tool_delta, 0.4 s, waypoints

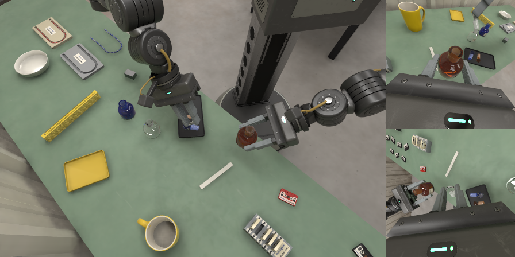R -16 522 289, 39 84 -38, -88 47 12, 20. L 135 571 261, -86 50 -12, -14 0 99, 54. Camera 707, -2 89 45, 100 2 0

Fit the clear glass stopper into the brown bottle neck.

R533425504515518450480 L500500500500500500490
